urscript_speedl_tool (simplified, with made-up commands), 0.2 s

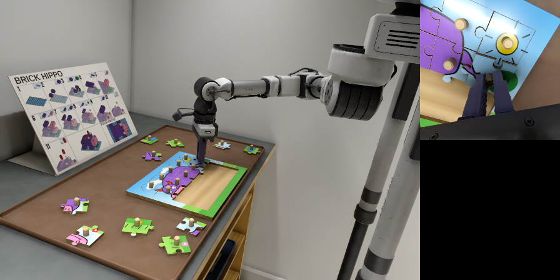R 14 440 1010, 0 100 1, -24 -1 97, 11. Base. Camera 482, 4 35 94, 99 -10 0

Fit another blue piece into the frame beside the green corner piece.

speedl(in_tool([0.000, 0.000, 0.023, 0.00, 0.00, 0.00]), a=5)
rq_move(255)
set_base([0.000, 0.000, 0.00])
